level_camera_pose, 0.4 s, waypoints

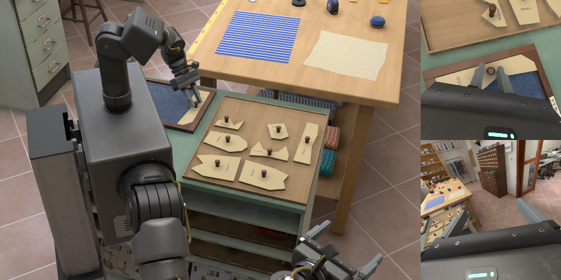R 275 839 672, 70 14 70, 71 -1 -71, 110. L -60 1246 1701, 43 78 -46, -73 -1 -68, 28. Base. Camera 2087, 0 65 76, 100 0 0
R569710418570514570571499429110 L485811675543578454427499432028 B500500500

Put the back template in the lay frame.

L485808675543578454427499432042 B500500499
